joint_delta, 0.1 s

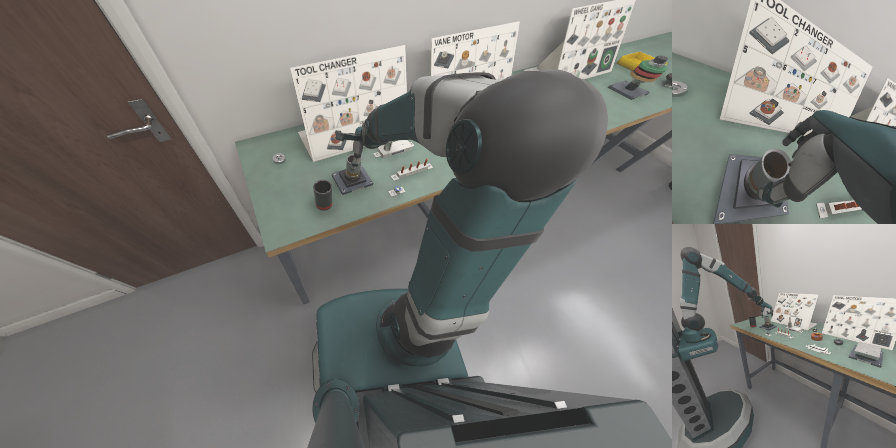R joints -3 9 120 12 19, 572 49 965, 5 20 -98, 98 -22 0, 45, tips 15 6 124, 15 88 125, 6 43 74. Torso joints 546. Base. Camera 9 166 1483, 52 -5 -85, -10 -99 0

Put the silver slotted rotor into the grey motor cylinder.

R500484484533500501t500500500i500500500m500500500
